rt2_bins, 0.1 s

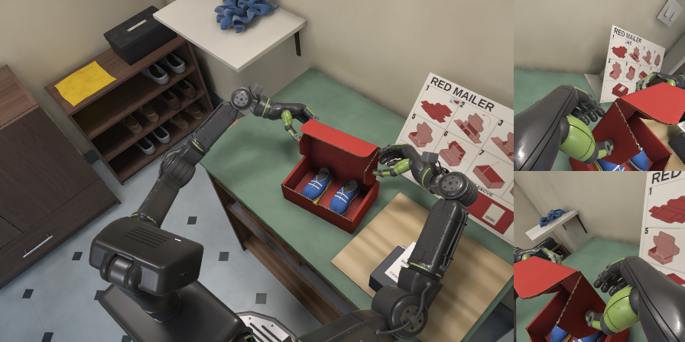R 633 -117 161, -35 81 -48, 92 39 -1, 37, tips 14 20 124, 21 72 125, 4 73 125, -12 73 122, -27 75 109. L 616 96 159, -26 -83 -49, -96 29 2, 38, tips 14 -20 124, 21 -73 126, 4 -73 126, -13 -73 122, -28 -75 109. Base. Camera 37 -400 1025, 36 49 -79, 65 -74 -17

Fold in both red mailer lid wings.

0 128 132 128 130 128 119 204 129 135 126 127 125 128 128 126 128 128 126 128 128 126 128 129 124 128 126 129 138 200 129 122 126 128 131 128 128 130 128 128 130 128 128 130 128 128 128 128
